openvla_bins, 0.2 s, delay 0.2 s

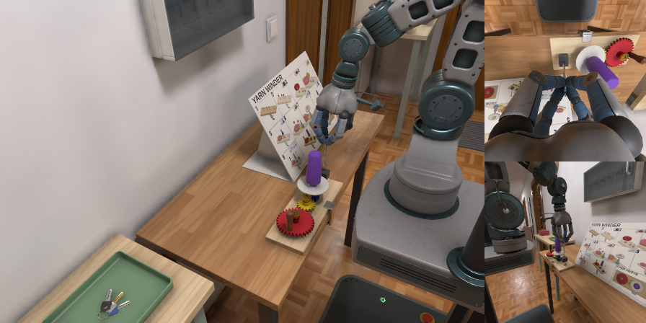R 237 -66 996, -11 81 57, -97 3 -23, 7, tips 0 -13 156, 12 0 157, 0 13 157, -13 0 157. Base. Camera 1500, -7 -80 -60

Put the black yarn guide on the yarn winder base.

128 128 128 130 127 128 0 128 128 128 128 128 128 128 128 128 128 128 128 128 128 128
